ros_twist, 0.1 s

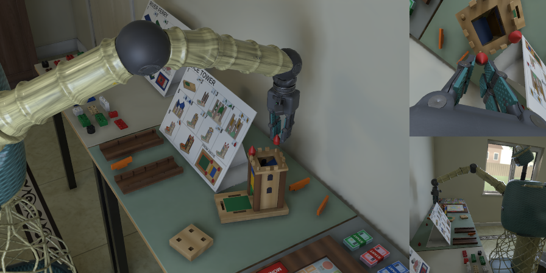R 910 -313 236, 0 0 -100, -55 83 0, 21. Base. Camera 216 -1400 1140, 31 75 -58, 92 -39 -2

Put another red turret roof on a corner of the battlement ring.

twist: {linear: {x: -0.006, y: -0.008, z: -0.026}, angular: {x: 0.01, y: 0.00, z: -0.06}}
gripper: {position: 0.000}
cmd_vel: {linear: {x: 0.000, y: 0.000}, angular: {z: 0.00}}
